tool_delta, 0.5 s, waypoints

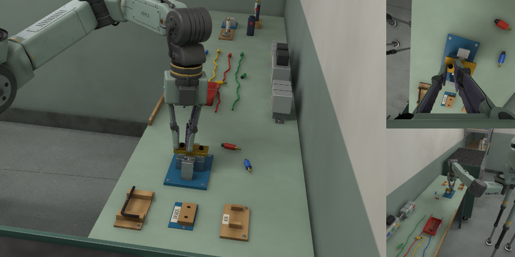R 5 469 898, 0 100 0, 99 0 11, 15. Base. Camera 543, 3 44 90, 100 -6 0

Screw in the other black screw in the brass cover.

R504506500500500367500 B500500500
